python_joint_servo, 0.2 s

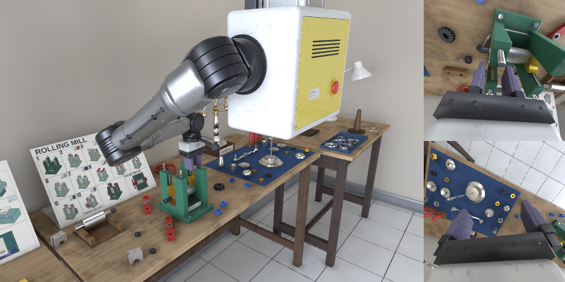R joints -42 121 12 125 96 -71 12, 327 -422 320, -31 -21 -93, -57 82 0, 94. L joints 54 16 -87 104 55 -91 86, 390 -16 168, 0 -1 -100, -1 100 -1, 33. Torso joints 488. Base. Camera -376 710 625, 64 -70 -32, -74 -67 -2
right.servo_j([-0.736, 2.108, 0.205, 2.180, 1.683, -1.238, 0.201])
right.gripper.move(0.094)
left.servo_j([0.950, 0.283, -1.514, 1.808, 0.960, -1.582, 1.507])
left.gripper.move(0.033)
torso.move(0.488)
base.move(0.000, 0.000, 0.000)

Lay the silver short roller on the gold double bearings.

left.servo_j([0.973, 0.296, -1.467, 1.857, 1.004, -1.646, 1.574])
